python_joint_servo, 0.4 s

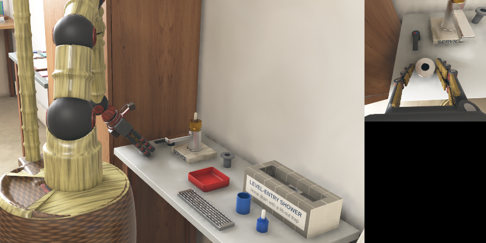R joints -59 25 32 111 -108 38 -16, 444 368 31, 68 -1 -73, -1 -100 0, 66. Torso joints 230. Base. Camera -379 -1190 810, 50 79 -36, 85 -53 3
arm.servo_j([-1.024, 0.430, 0.558, 1.945, -1.885, 0.662, -0.286])
arm.gripper.move(0.066)
torso.move(0.230)
base.move(0.000, 0.000, 0.000)

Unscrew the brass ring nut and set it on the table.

arm.servo_j([-1.033, 0.411, 0.547, 1.964, -1.861, 0.661, -0.304])
